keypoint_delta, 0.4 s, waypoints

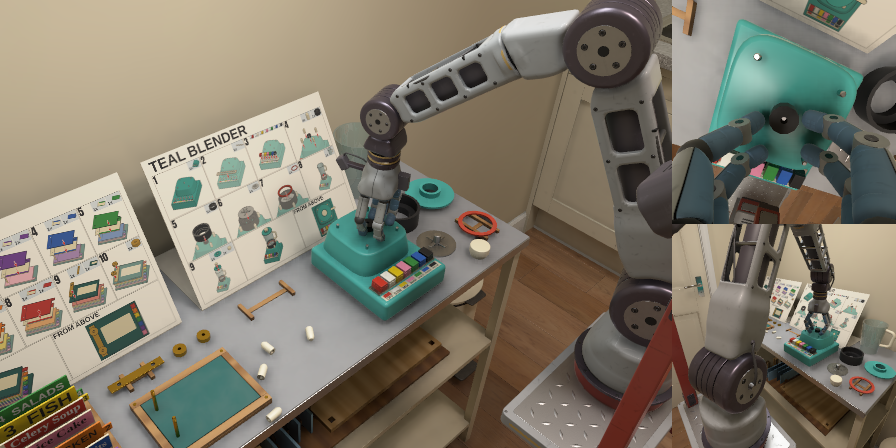R 99 805 985, -1 100 2, 40 -1 91, 34, tips 18 -25 147, 18 25 146, -18 24 147, -18 -24 147. Base. Camera 924, 2 63 77, 100 -2 0

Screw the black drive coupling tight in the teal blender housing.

R500500519547500493450500498t500500500i500500500m500499500r500500500 B500500500
